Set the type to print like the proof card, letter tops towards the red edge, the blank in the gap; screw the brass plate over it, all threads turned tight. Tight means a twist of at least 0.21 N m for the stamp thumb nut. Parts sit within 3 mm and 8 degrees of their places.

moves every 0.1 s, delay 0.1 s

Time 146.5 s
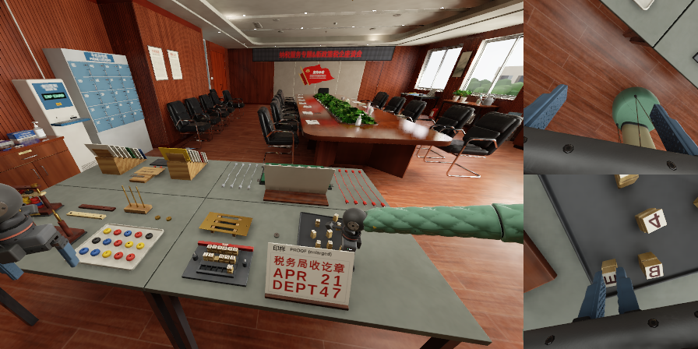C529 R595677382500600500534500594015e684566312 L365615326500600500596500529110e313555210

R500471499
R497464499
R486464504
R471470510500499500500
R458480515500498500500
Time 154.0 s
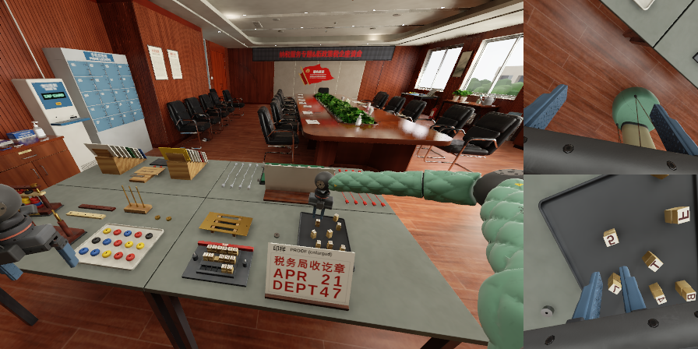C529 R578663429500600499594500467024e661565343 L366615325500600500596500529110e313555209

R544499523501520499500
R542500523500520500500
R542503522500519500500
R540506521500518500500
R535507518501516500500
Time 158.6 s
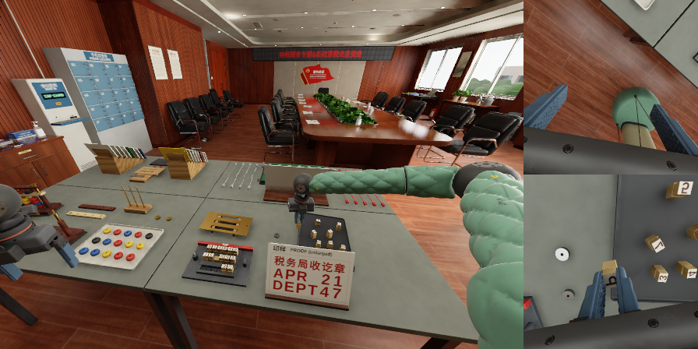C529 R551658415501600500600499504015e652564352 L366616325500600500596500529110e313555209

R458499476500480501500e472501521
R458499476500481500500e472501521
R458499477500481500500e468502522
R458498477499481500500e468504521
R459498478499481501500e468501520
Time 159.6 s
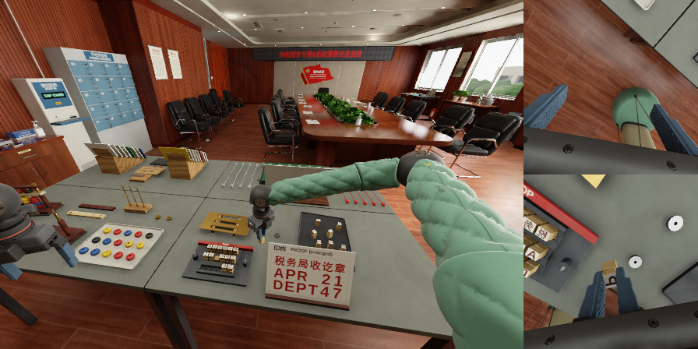C529 R507658392501600500574500568015e623564370 L366615325500600500596500529110e314554209

R460499477500481500500e456501517
R459499477500481500500e455502516
R458500477500481501500e455505514
R458500477500481501500e453504513
R460501477500481500500 Le500500507
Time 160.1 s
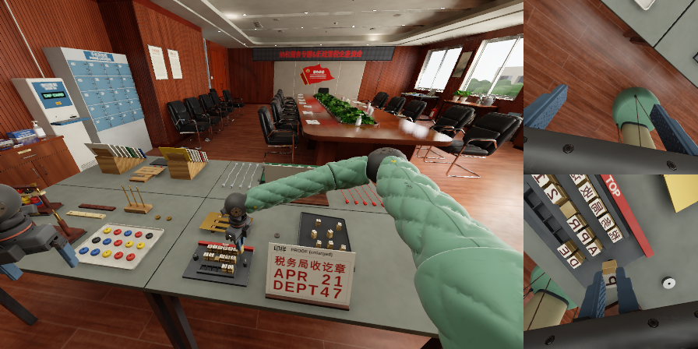C529 R483659379500600500543500590015e603564378 L366616325500600500596500529110e314554209

R463505479500482500500
R467504482500485501500
R480510487500490501500
R489508493500494501500
R497505497
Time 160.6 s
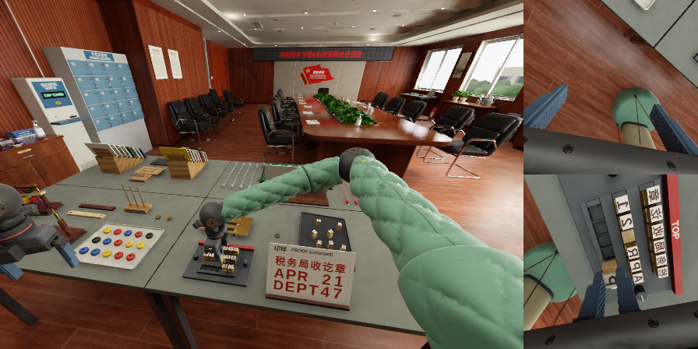C529 R466661369500600500517500599015e584566382 L367616325500600500596500529110e314554210

hold
hold
hold
R501509500
R500520500
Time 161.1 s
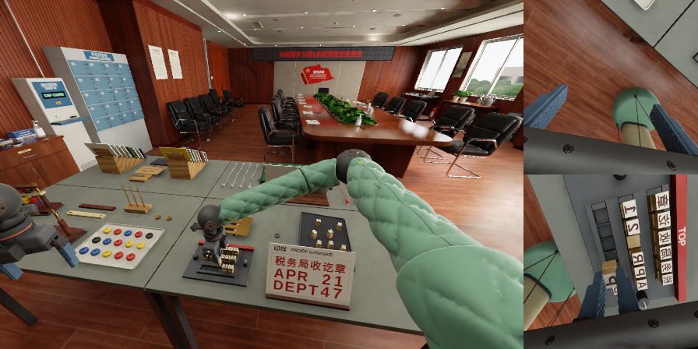C529 R463663368500600500514500599015e583567382 L367615325500600500596500529110e314554210

R501522500
R501518500501500500500
R501513499
R501510499
R501506499
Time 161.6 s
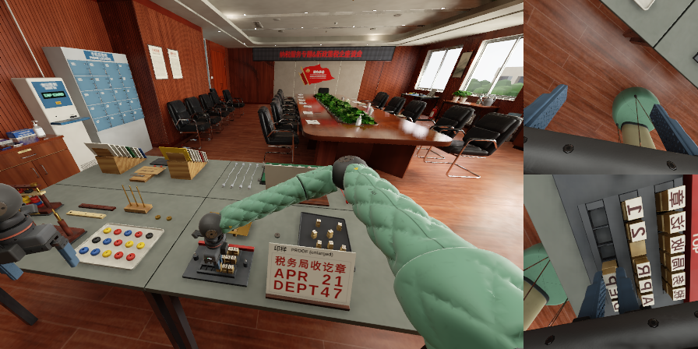C529 R463673369500600500514500599015e581573382 L367615325500600500596500529110e314554209

R501504499500500500510
R501501499500500500509
hold
hold
R501497500
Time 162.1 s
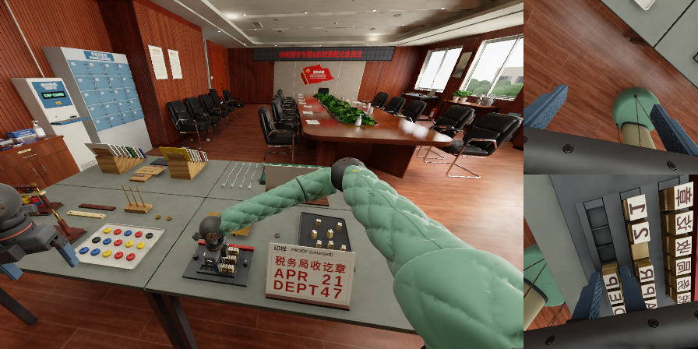C529 R463676369500600500514500599025e581574382 L367615325500600500596500529110e314554210

R501491500
R501483499
R501475499
R503472501500499500500
R515478509500498500500
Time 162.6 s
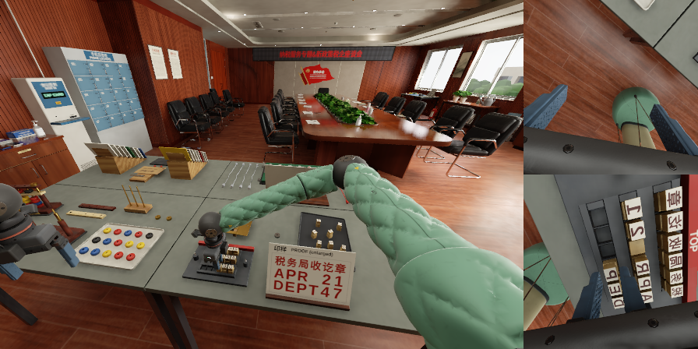C529 R463670369500600500514500599024e582571382 L367615325500600500596500529110e314554209

R530486518500497500500e526491496
R542492526500495500500e536491494 Le500500507
R547496529500494500500e540494492
R550500528499494500500e539500490
R551497528500494500500e542495488
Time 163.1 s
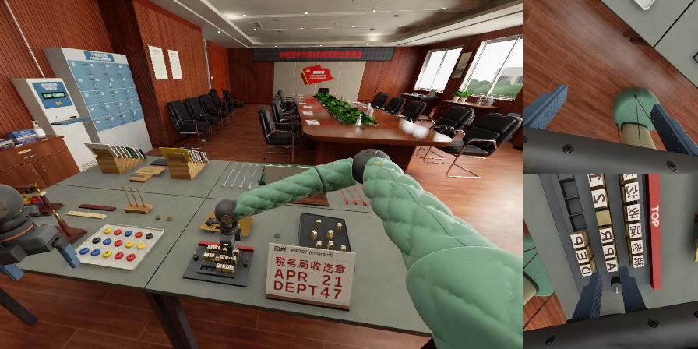C529 R476664377500600501508499600024e598566379 L367616325500600500596500529110e314555210

R553498524500494500500e542497486
R554499521500494500500e543498484
R554499518500494500500e540498483
R556499517500494500500e540499481
R557498516500495500500e538497480
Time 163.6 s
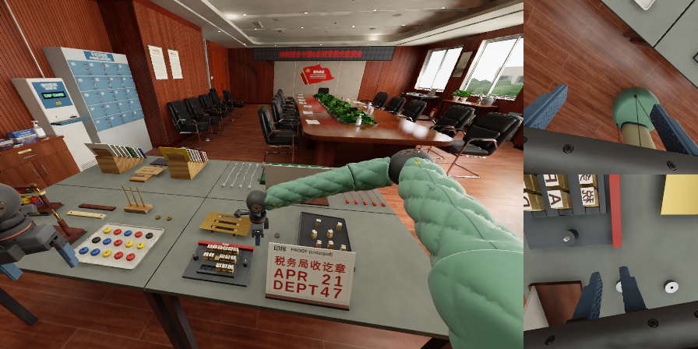C529 R505663391500600500495500600024e622563371 L366615325500600500596500529110e314554209

R557499514500495500500
R555498513500494500500
R557500512500494499500
R557499513500494499500e533500476
R557499513500494500500e531497476
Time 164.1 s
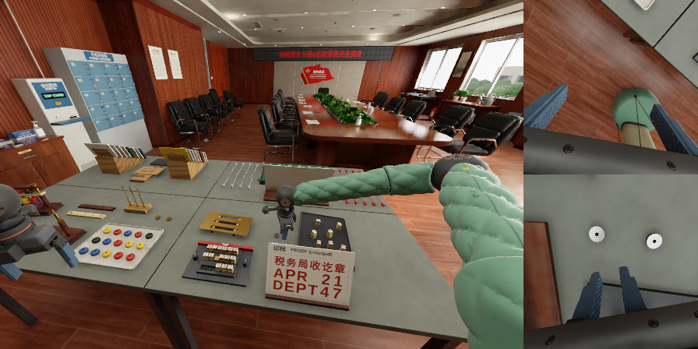C529 R534663399500600500485500599024e645562357 L366615325500600500596500529110e313555209

R556499514500494500500e528498476
R556499515501494500500e527500476
R556499516500494500500e524501477
R554499516500495500500e520501480
R555499518500495499500
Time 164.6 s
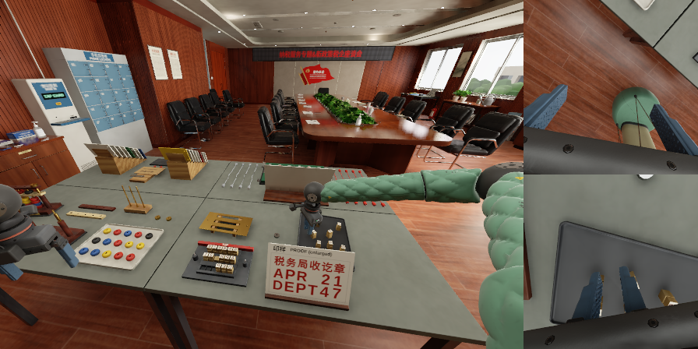C529 R563663408500600500474500597024e662561342 L366616325500600500596500529110e313555210

R554501518500494499500
R548505516500494500500
R541509514500496500500
R526511509501498500500
R513511505
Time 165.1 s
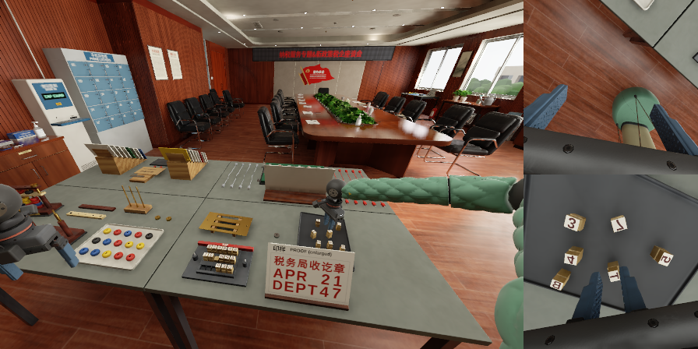C529 R589666417500600499465501594024e671563332 L366615325500600500596500529110e313555210

R504507501500499499500e494500508
Re493498509
hold
hold
hold
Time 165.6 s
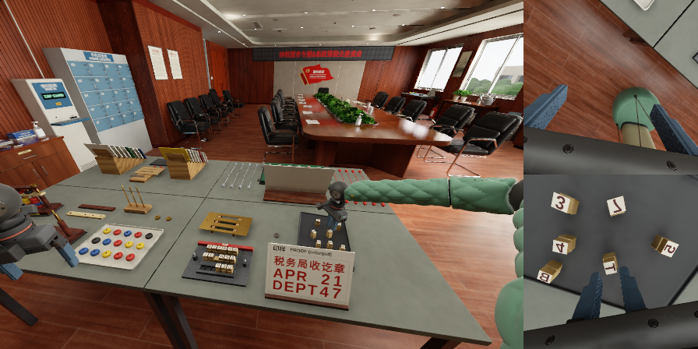C529 R593669418500600499464501593024e671563332 L366615325500600500596500529110e313555210

hold
R499498499
R498497499
hold
hold
hold
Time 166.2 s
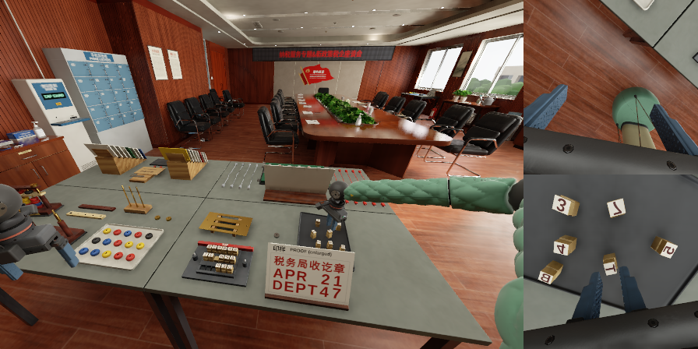C529 R592669418501600500464501593024e670563332 L366615325500600500596500529110e313555210

R500507499
R500515498
R501518498
R501516498
R500511499501500501500
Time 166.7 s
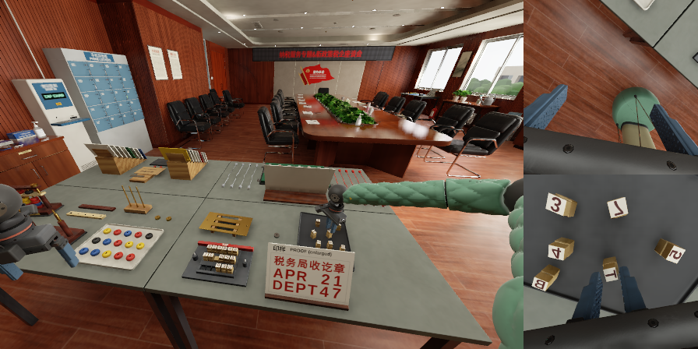C529 R592673418501600500464501593024e669564334 L366615325500600500596500529110e313555210

R500505499
hold
hold
R500498499500500500476
hold
R500499499
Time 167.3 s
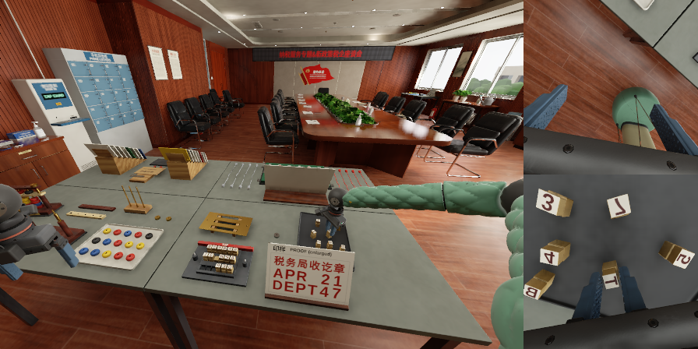C529 R592678418500600500464500593024e669565334 L366615325500600500596500529110e313555210

hold
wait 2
R500497499
R500491499
R500482499
R500471499
